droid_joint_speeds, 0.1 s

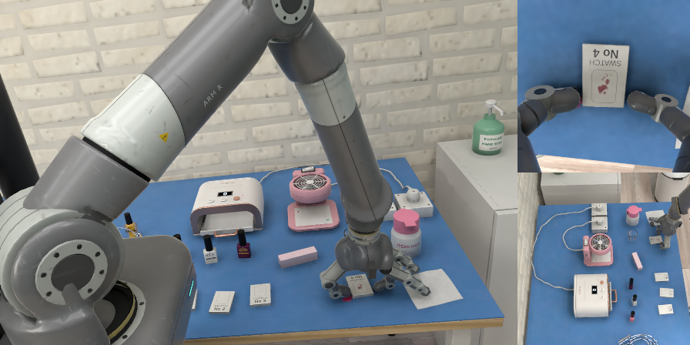R joints -41 52 -1 108 36 19 -10, 442 374 757, -2 21 -98, 100 10 0, 49, tips 0 -37 159, 30 124 157, 0 35 161, -30 124 157. Torso joints 792. Camera 331 -399 1437, -9 90 -43, 99 3 -13

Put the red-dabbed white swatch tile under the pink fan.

[0.00, 0.00, 0.00, 0.00, 0.00, 0.00, 0.00, 0.68, 0.000, 0.000, 0.000, 0.000, 0.000, 0.000, 0.000, 0.000, 0.000, 0.000, 0.000, 0.000, 0.000]
